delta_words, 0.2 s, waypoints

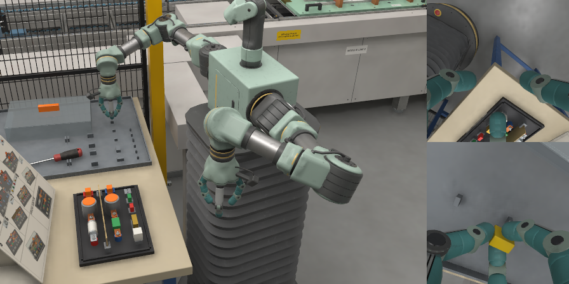R -386 1109 1849, 0 100 -1, -21 1 98, 9, tips 0 -12 146, 11 6 146, -11 6 146. L 39 869 1022, 0 100 0, -9 0 -100, 48, tips 0 32 146, 28 -16 146, -28 -16 147. Base. Camera 2027, 1 56 83, 100 -3 0

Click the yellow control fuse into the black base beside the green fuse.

R right 16 up 21 near 60 cw 23 close 9t500514492i480490487m520489486 L right 0 tipaway 0 open 1t500500500i500500500m500500500 B500500500
